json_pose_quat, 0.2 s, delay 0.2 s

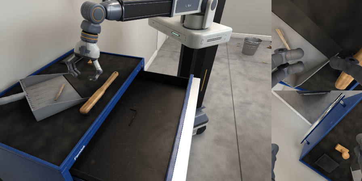R 538 18 351, 0 0 -100, 0 100 0, 126, tips 0 -75 146, 12 74 147, -12 74 147. L 773 389 174, 34 7 -94, -75 62 -22, 38, tips 0 28 130, 12 -27 131, -12 -27 131. Camera 814 1002 534, -32 -74 -59, -91 41 -2
{"right": {"position": [0.538, 0.018, 0.351], "rotation": [0.000, 0.000, -1.000, 0.000], "gripper": 0.126, "thumb": [0.000, -0.075, 0.146], "index": [0.012, 0.074, 0.147], "middle": [-0.012, 0.074, 0.147]}, "left": {"position": [0.773, 0.389, 0.174], "rotation": [0.170, -0.436, 0.883, -0.043], "gripper": 0.038, "thumb": [0.000, 0.028, 0.130], "index": [0.012, -0.027, 0.131], "middle": [-0.012, -0.027, 0.131]}}

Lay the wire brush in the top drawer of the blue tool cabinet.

{"left": {"position": [0.707, 0.421, 0.185], "rotation": [0.050, -0.395, 0.917, -0.010]}}
